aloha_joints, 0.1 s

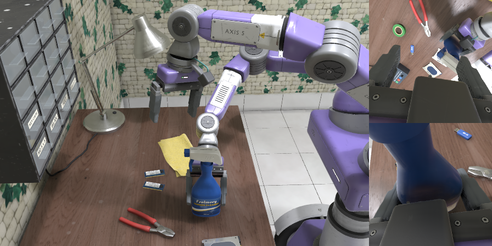R joints 20 80 44 84 -8 23 -88, 522 139 817, 7 86 -50, 100 -8 0, 84. L joints -12 47 10 50 -32 83 -42, 603 102 1081, 17 5 -98, -88 -45 -17, 94. Torso joints 183. Camera 580 847 1558, 0 -83 -56, -100 2 -2
[-0.217, 0.819, 0.176, 0.872, -0.565, 1.446, -0.728, 1.00, 0.348, 1.395, 0.763, 1.463, -0.142, 0.403, -1.540, 0.89, 0.183]

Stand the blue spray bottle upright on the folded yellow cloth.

[-0.216, 0.817, 0.176, 0.875, -0.565, 1.445, -0.727, 1.00, 0.421, 1.343, 0.764, 1.566, -0.125, 0.285, -1.512, 0.83, 0.183]
